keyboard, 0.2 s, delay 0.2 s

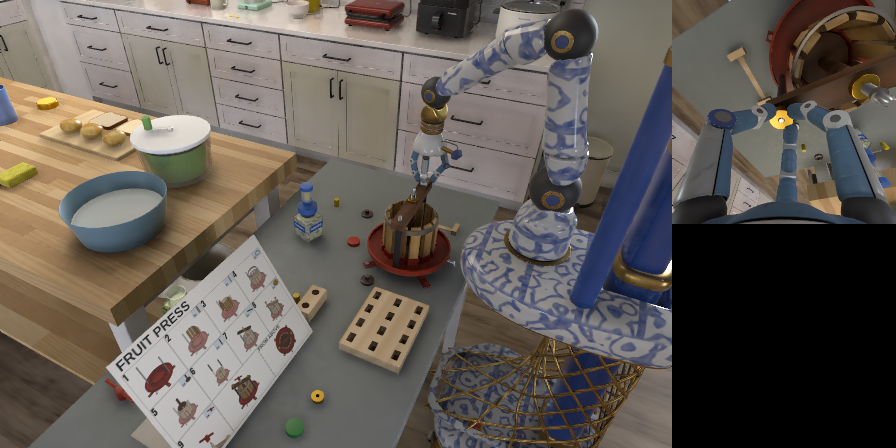R 242 707 1126, 0 100 0, -99 0 -16, 18, tips 0 -19 145, 13 5 145, -10 15 145. Base. Camera 1703, -1 61 79, 100 1 0

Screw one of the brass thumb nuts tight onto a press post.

> x4 thumb 0 -5 4 index 8 2 7 middle -4 6 7
